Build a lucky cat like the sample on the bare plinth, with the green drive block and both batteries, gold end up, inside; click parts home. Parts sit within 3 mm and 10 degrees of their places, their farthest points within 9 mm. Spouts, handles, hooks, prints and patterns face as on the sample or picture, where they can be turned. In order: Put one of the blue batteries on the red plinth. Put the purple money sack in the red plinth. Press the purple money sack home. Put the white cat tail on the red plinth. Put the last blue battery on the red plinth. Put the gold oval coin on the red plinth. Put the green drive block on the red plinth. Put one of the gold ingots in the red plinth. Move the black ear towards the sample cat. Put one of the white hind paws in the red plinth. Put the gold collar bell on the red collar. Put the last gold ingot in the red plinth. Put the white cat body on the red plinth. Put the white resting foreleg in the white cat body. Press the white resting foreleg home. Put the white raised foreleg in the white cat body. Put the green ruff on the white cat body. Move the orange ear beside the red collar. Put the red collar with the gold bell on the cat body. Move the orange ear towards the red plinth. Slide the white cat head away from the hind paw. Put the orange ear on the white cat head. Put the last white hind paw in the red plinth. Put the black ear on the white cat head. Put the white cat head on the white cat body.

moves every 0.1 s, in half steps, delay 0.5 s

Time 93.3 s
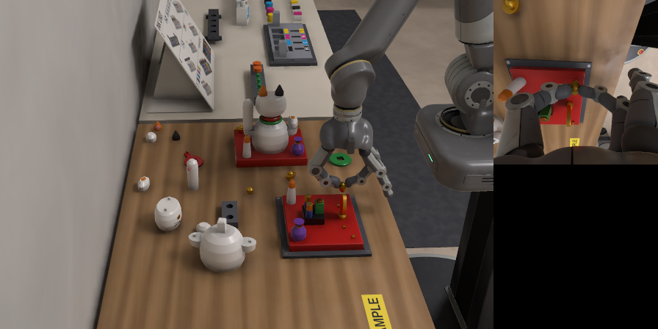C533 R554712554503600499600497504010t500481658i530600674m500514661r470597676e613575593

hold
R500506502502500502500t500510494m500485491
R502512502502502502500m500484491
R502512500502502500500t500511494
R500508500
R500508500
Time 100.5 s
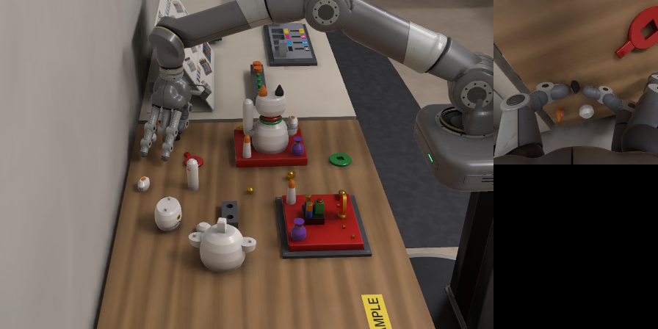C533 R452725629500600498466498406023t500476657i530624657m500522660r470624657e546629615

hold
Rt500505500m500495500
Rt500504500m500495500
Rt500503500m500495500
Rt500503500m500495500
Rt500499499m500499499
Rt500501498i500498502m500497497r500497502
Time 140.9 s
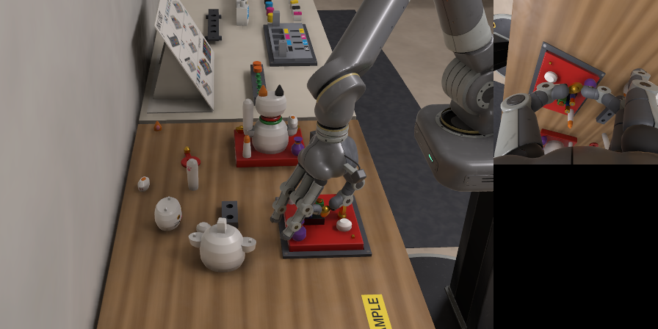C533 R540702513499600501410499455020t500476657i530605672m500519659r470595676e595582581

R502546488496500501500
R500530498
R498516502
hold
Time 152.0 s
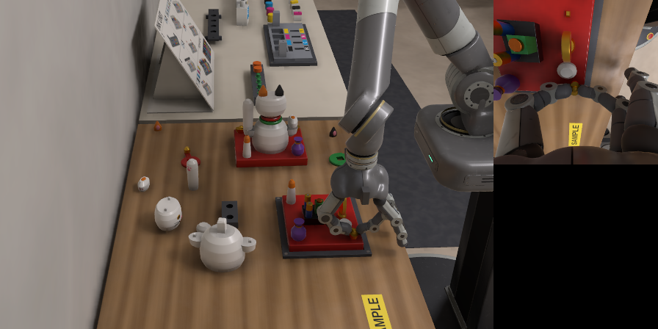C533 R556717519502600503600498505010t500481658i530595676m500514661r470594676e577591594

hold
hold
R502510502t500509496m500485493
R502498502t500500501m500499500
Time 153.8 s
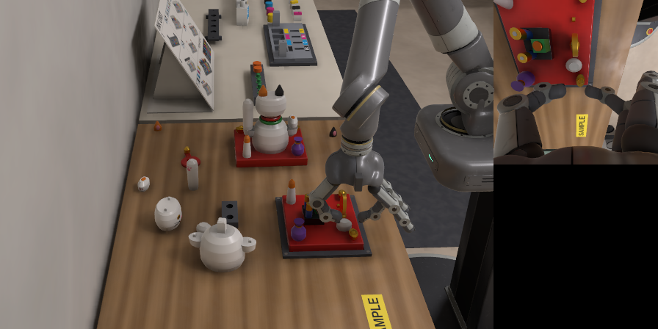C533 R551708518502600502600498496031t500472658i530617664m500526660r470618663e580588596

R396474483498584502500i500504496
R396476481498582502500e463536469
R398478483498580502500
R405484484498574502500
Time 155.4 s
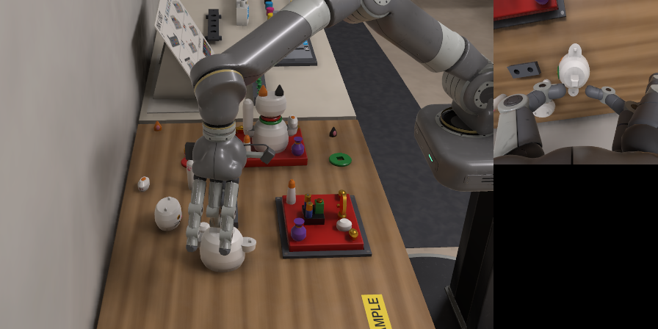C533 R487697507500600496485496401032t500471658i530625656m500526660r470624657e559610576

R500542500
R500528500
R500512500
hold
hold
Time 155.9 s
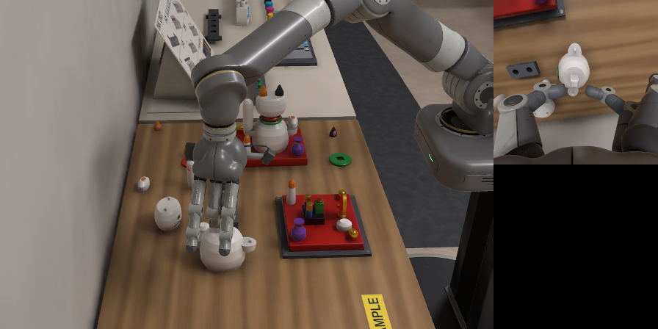C533 R487698507499600495485495401032t500471658i530625656m500526660r470624657e559610576

hold
Rt500505500m500495500
hold
Rm500495500
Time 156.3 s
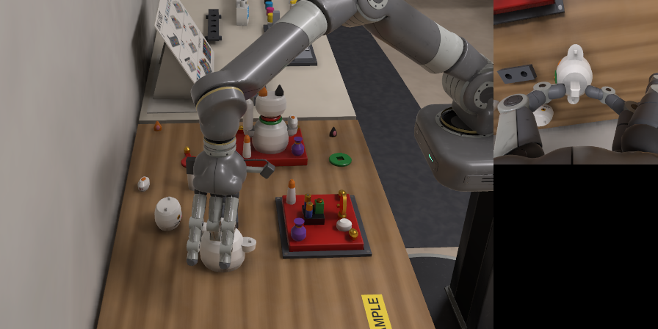C533 R487705507499600495485495401032t500471658i530625656m500526660r470624657e557612576

Rt500503500m500495500
Rt500503500m500495500
Rt500503500m500495500
Rt500504500m500495500
Rt500504500m500495500
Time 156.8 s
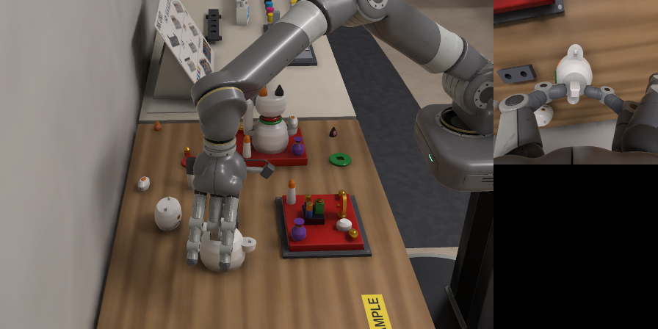C533 R487705507499600495485495401026t500474658i530625656m500523660r470624657e557612576

Rt500504499m500495500
Rt500502498i500499501m500495498r500499501
Rt500508494i500493506m500486491r500495504
Rt500514491m500477484r500493506
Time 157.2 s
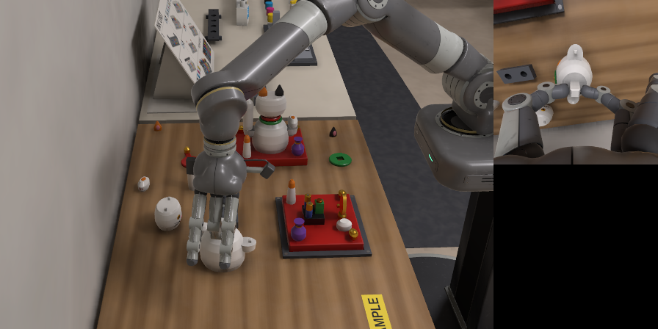C533 R487705507499600495485495401017t500477658i530625656m500518660r470624657e557612576

R500490500t500516490i500493506m500475483r500492506
R502474500t500517491i500492506m500475484r500492506
R509454505500508500500i500492506m500475484r500492506
R524436515500524500500i500492506r500492505
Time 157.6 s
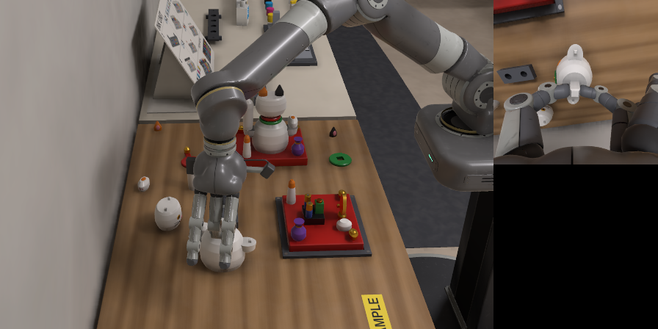C533 R487705507499600495485495401012t500479658i530625657m500515660r470624657e557612576

R547434527500544500500i500492505r500492505
R571442542500564500500i500492505m500474483r500492505
R587454552500576500500i500492505r500492505
R591462557502580498500i500492505r500492504
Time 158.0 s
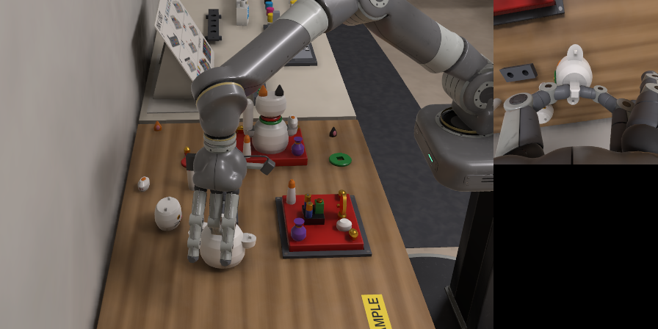C533 R488702507499600495484495401010t500481657i530615664m500514659r470615664e558611576

R593468557502580498500r500492504e595436530
R595472557500580498500i500497502r500493504
R593474555500576498500
R586480550502570498500
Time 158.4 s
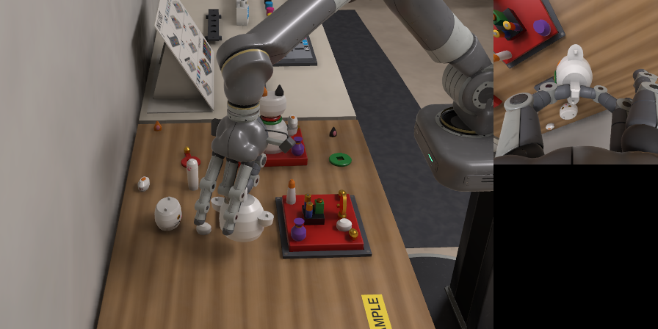C533 R500689514497600496447495415009t500481657i530606671m500514659r470606670e570598581

R573494542502554498500i500501499
R553510533500532498500
R531518520500514498500
R511518508502504498500i500499500r500499500
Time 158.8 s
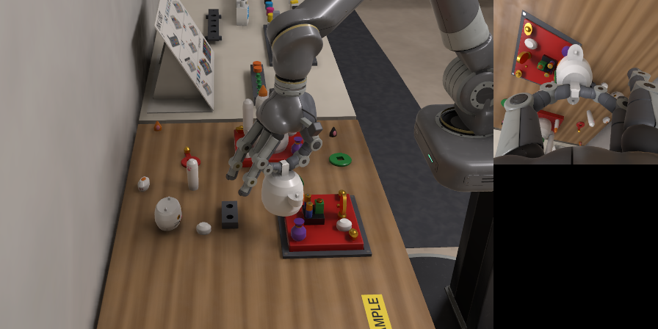C533 R518683525495600497411494455009t500481657i530600675m500514659r470598675e592582588

R502512502i500497501
hold
Ri500496501
hold
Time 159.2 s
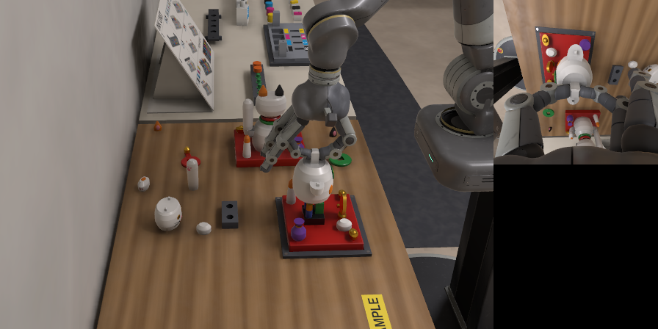C533 R535682535494600499400494495009t500481657i530600674m500514659r470595676e611576590

hold
hold
R500500500
R500504500
R500508500
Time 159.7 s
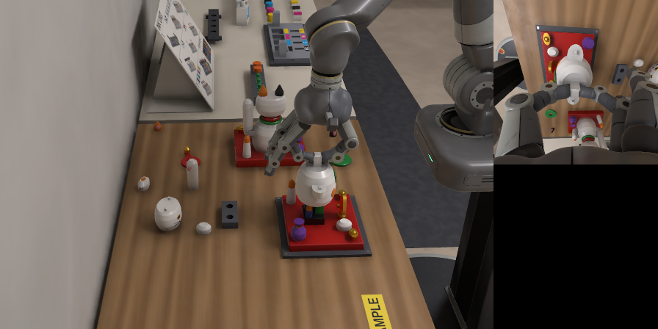C533 R536684535495600500400495496009t500481657i530595676m500514659r470594676e611576590

R500508500
R500508500
R500508500
R500510500
R500510500
R500510500
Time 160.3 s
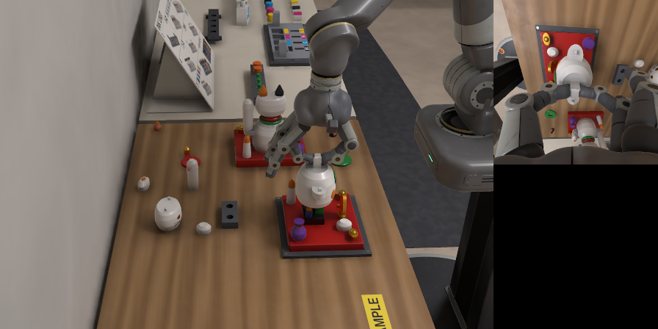C533 R536685535495600500400495496009t500481657i530595676m500514659r470594676e610576590

R500508502
R500508502
R500510500
R500510500
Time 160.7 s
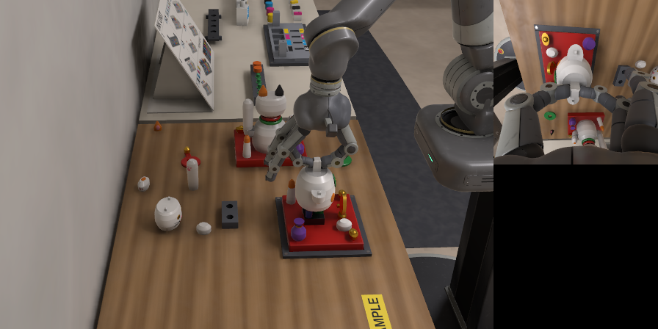C533 R536688535495600500400495496009t500481657i530595676m500514659r470594676e609576590

R500510500
R500508500
R500508500
R500508500
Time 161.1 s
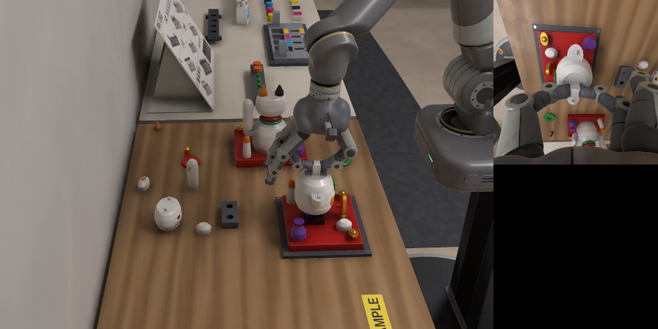C533 R536690535495600500400495496009t500481657i530595676m500514659r470594676e608576590

R500510500
R500510500
R500510500
R500508502
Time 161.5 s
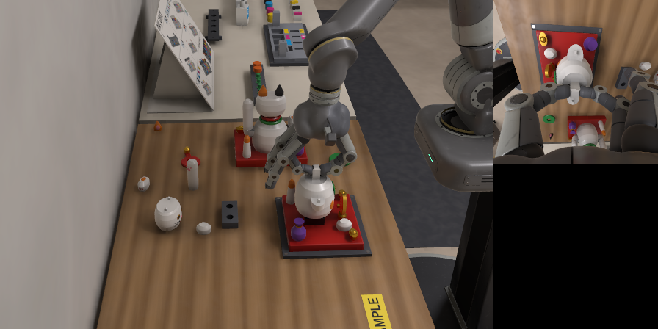C533 R536692535496600500400496496009t500481657i530595676m500514659r470594676e607577589

R500510502
R500510500
R502510500
R500508500
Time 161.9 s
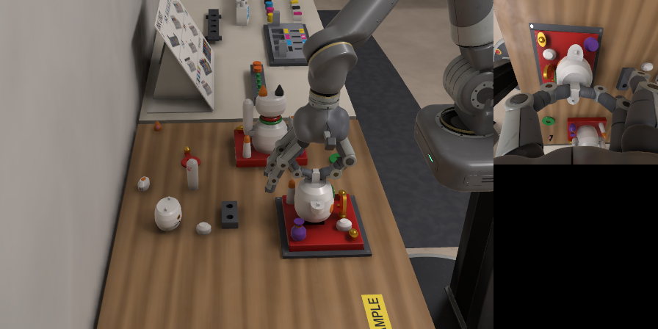C533 R535695535495600500400495496009t500481657i530595676m500514659r470594676e606577589

R500508500
R500506500
hold
hold
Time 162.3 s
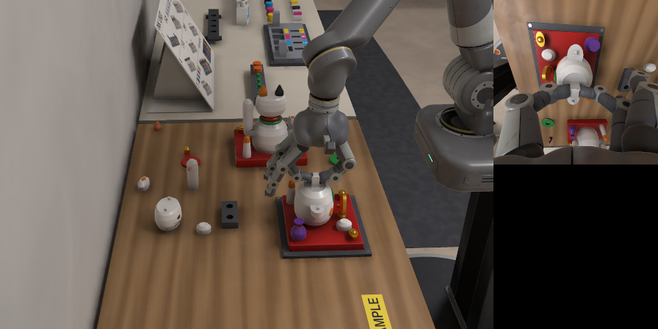C533 R535697535495600500400495496009t500481657i530595676m500514659r470594676e604578589

R500508500
R500516500
R500522500500498500500
R500526500
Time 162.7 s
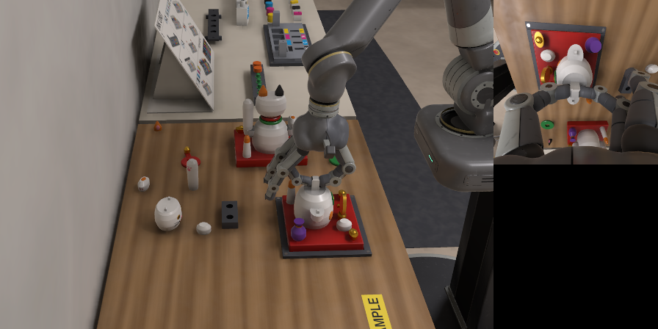C533 R535699535495600500400495496009t500481657i530595676m500514659r470594676e603578589

R500526500
hold
R500516502
hold
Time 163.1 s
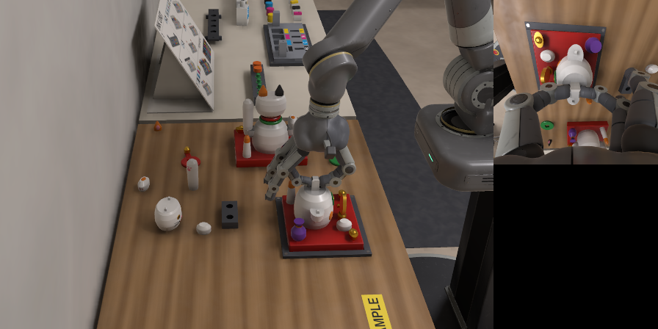C533 R536699535495600500400495496010t500481656i530595676m500514659r470594676e603578589

R500518502t500517491i500500501m500472483
R500522502t500519490m500470481
R500528502
R500532502i500499500
R500534500
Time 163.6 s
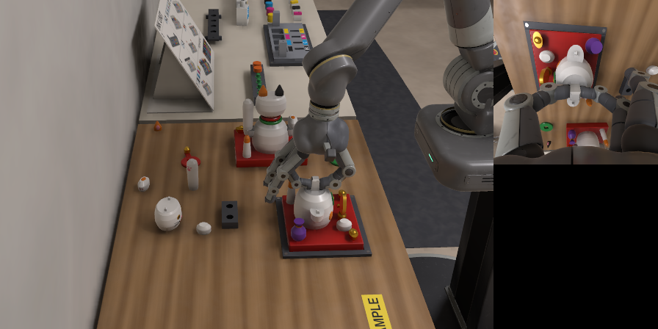C533 R535701535495600500400495495010t500481656i530595676m500514658r470594676e602578589

hold
hold
R500510500t500514493m500476487
R500490502t500505498m500491497
R502488502t500499499m500500499
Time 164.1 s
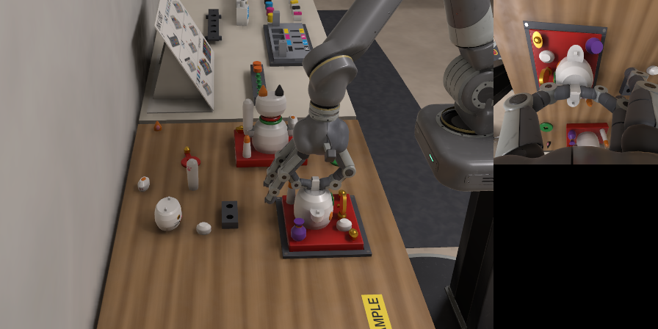C533 R535701535495600499400495495010t500481656i530595676m500514658r470594676e602578588

R502490500t500498499m500502499
Rt500497499m500502499
R500494500t500496500m500503499
R500482500t500487501i500514493m500514501r500515492
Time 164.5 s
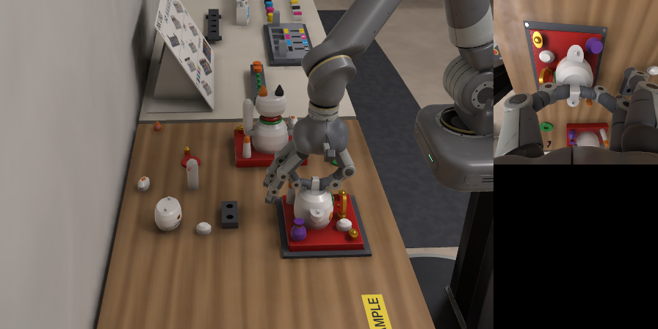C533 R535701535495600500400495495010t500481656i530594676m500514658r470594676e602578589

R498466502t500485503i500517491m500520502r500520489
R489458506500502500500i500517490m500516502r500522487
R473462510498506500500i500516489m500508502r500517488
R442478521496516499500i500514490r500512491
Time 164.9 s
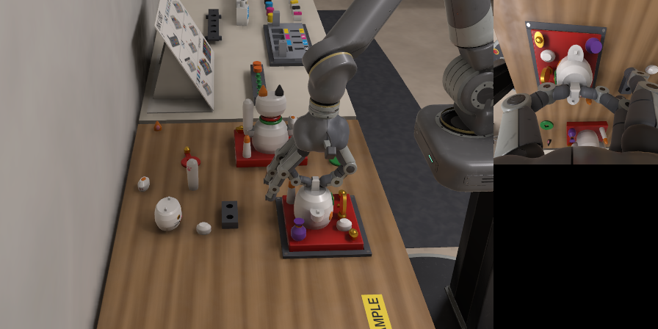C533 R536699535495600500400495495015t500478656i530595676m500517659r470594676e603578589

R418496532494528499500i500511492
R399512541490544501500i500506495r500504496
R395518542486558504500
R393518542485562506500r500501499
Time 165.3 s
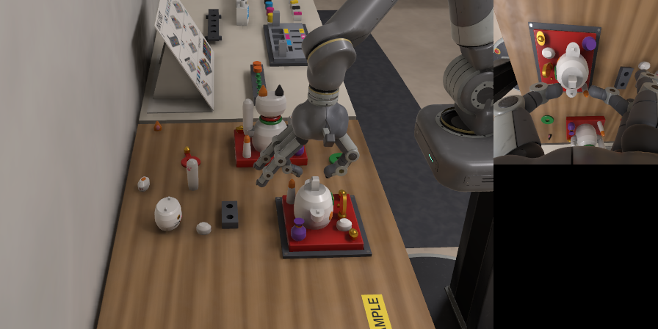C533 R534692536495600500400495496046t500465658i530611667m500534660r470614665e606577589

R391520542485562508500i500502498r500505496
R391520542487564510500r500505496
R391520542488564512500r500503497e450526505
R393520540488562514500e452528503
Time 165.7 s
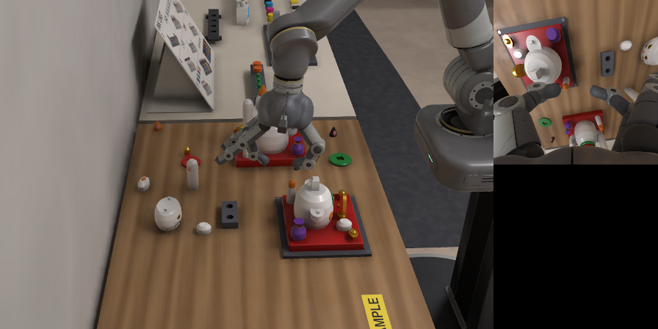C533 R515691543494600495403495523049t500463659i530623658m500535661r470623659e598579591

R393522540490562516500
R392520538492564515500r500503497
R392520538494564517500
R392522538497562519500
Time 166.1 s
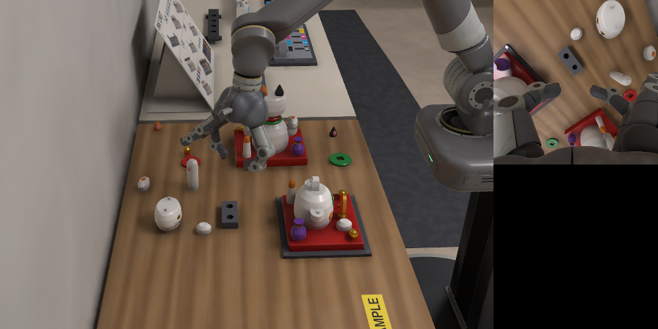C533 R491696553485598490425496566049t500462659i530623659m500535661r470625657e586585592

R392526536499562518500
R400536533500556516500
R411546529502546514500
R438550519502528512500
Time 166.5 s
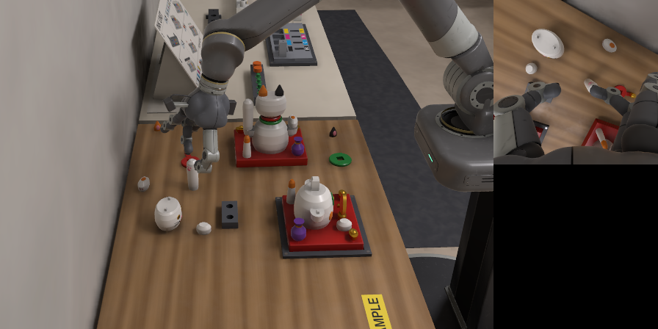C533 R467700562472596494466496594049t500462659i530623659m500535661r470622659e574592591

R465550509501512508500
R486536504501506504500
R496522499
hold
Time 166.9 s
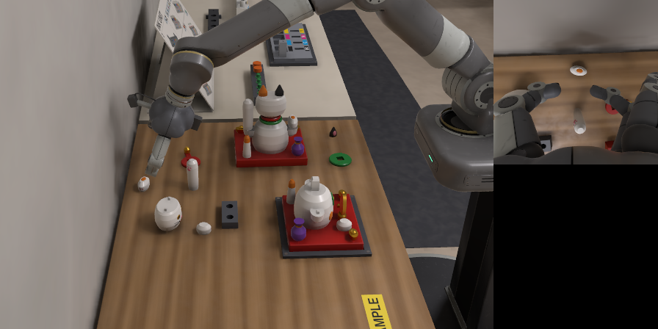C533 R444707571462592508510495599049t500462659i530623659m500535661r470622659e562605582

hold
hold
R500500500
hold
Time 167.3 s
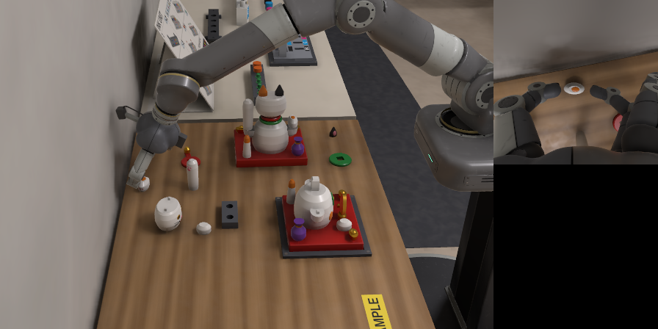C533 R437716573460591513520495598049t500462659i530623659m500535661r470622659e555615577

hold
R502520500
R502538502
R500538502
R500526500
R500512500500500502500
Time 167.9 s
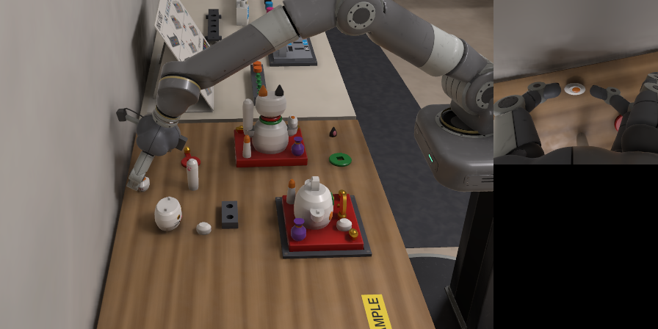C533 R437717573460591513520495598049t500462659i530623659m500535661r470622659e555616577

hold
Rr500502498
Rr500503497
Rt500504499i500502498m500496499r500502498
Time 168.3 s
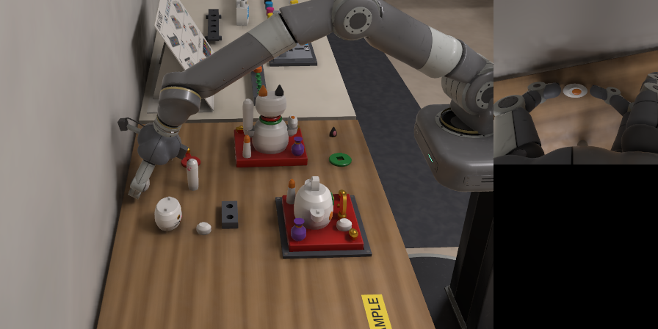C533 R437724573460591513520495598049t500462659i530623659m500535661r470622659e553618576

Rt500512499m500489499
Rt500502499i500501499m500497499r500501499
Rt500505497i500498501m500492496r500498501
Rt500507496i500495504m500487493r500495504
Ri500492506m500486493r500492506
R500498498t500510497i500494505m500485495r500491507
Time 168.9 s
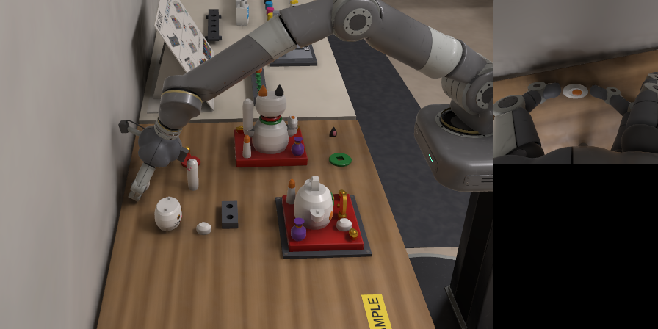C533 R437725573459590513520495598048t500463659i530623659m500534661r470622659e553619576

R500486498t500510497i500496503r500492506
R501468496498498500500i500498501r500493505e508482515
R509440495498494500500m500485494
R519420493498488500500i500498501
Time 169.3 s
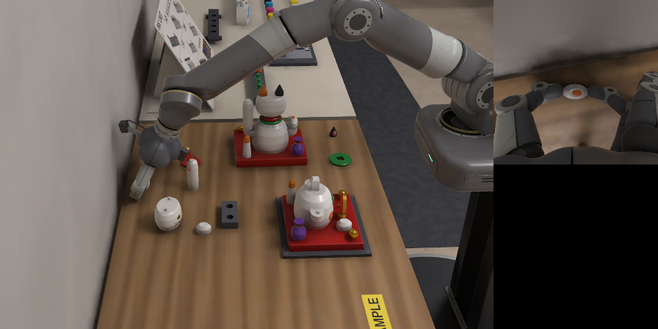C533 R437725573459590513520495598039t500467657i530617663m500529659r470620661e553619576

R538418482498476500500i500496503
R553426474500466500500i500494503r500503498
R570438467500458498500i500496502
R583450459500452498500i500499500
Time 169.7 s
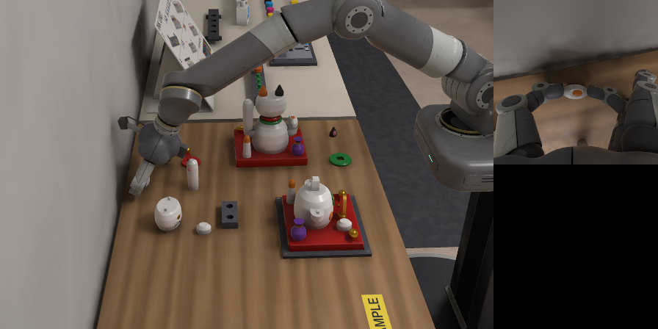C533 R437721573459590513519495598037t500469657i530610669m500529660r470608670e554617577

R594466456500450498500i500497501
R602476450500448498500i500495502
R603484446500446498500
R605490448500446498500i500495502
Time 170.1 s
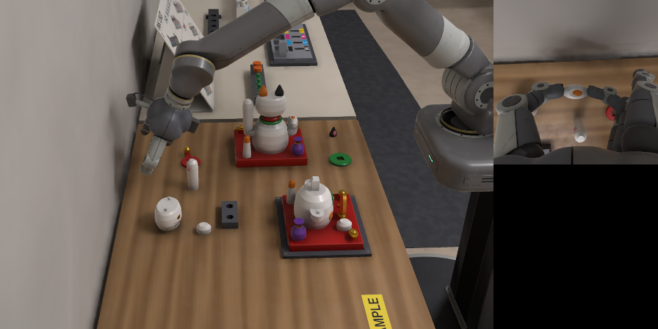C533 R445704569457590505502495600037t500469657i530606672m500529660r470604673e564603582

R605492448500444498500i500495502
R605492446498444498500
R603492446497446496500
R603492446499446496500e536484525
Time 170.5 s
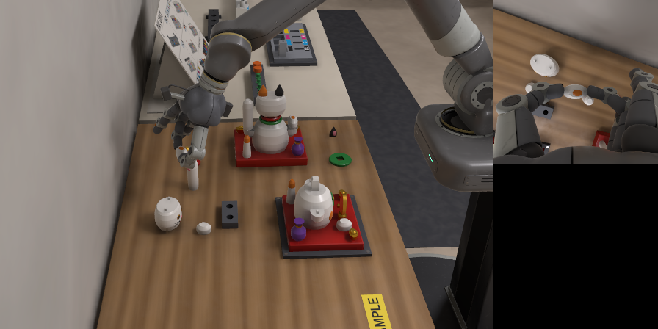C533 R465695559458590490465494593037t500469657i530601674m500529660r470605672e579589591

R603492446499444496500
R603492446500444498500
R605494444498446498500
R603498444497448496500
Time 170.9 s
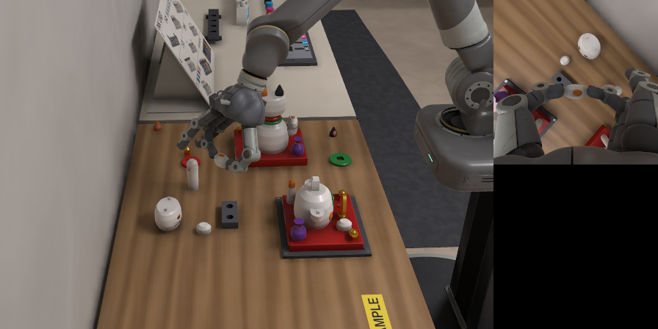C533 R488693546465590474430494571037t500469657i530595676m500529660r470605672e592582597

R597508447499454496500
R590520452499464496500
R565534464500478498500
R538542480498488498500
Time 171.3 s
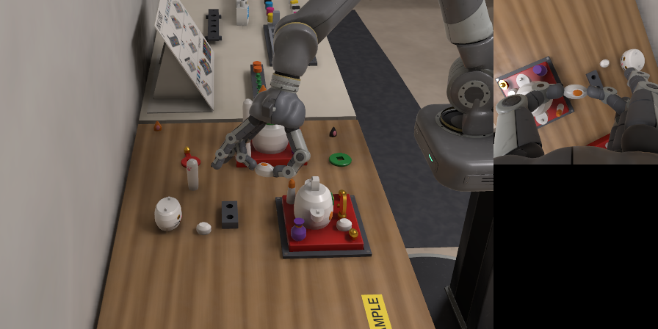C533 R512691534479590463407493536037t500469657i530594676m500529660r470605672e601578601

R515536492
R502522500
hold
R500502500
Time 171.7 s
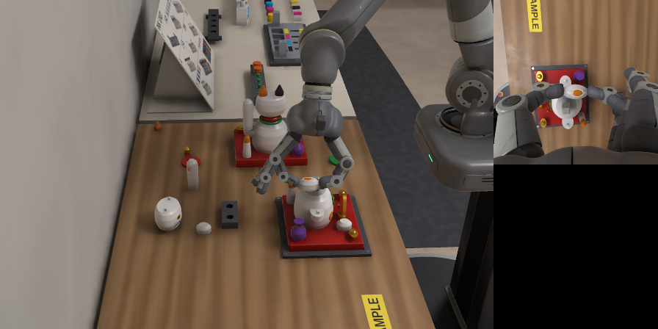C533 R534693523494591458400494503037t500469657i530594676m500529660r470605672e606577599

hold
hold
hold
R502506500503500504500
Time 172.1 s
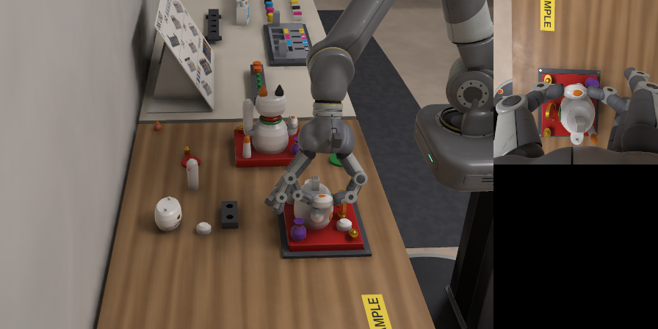C533 R539700520497590457400495497037t500469657i530594676m500529660r470605672e601578600

R502512500503500506500
R502510498
R500508500500500502500
R500508502
R500508500
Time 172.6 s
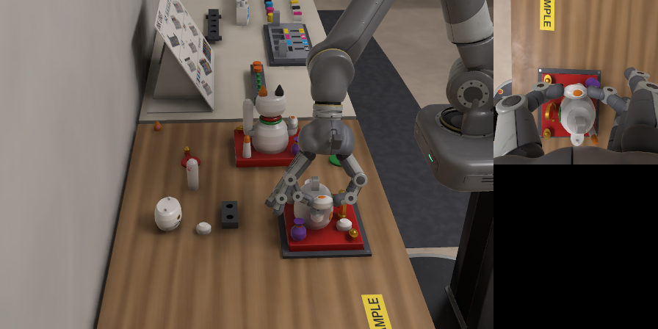C533 R539701520496590457400495497037t500469657i530594676m500529660r470605672e601578600

R500508500
R500508500
hold
hold
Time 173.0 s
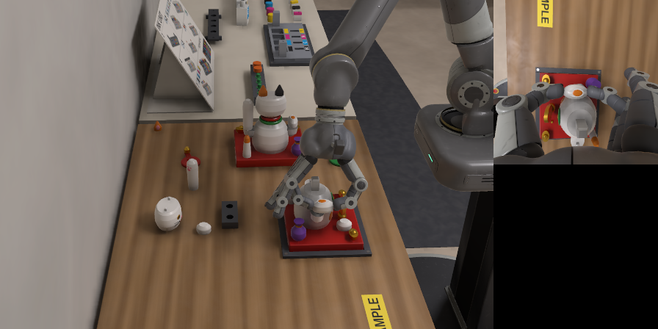C533 R539703520494591458400492497037t500469657i530594676m500529660r470605672e601578599

Rt500507498m500488496r500502499
Rt500502499m500496499r500501500
Rt500499500m500501500
Rt500498500m500502500
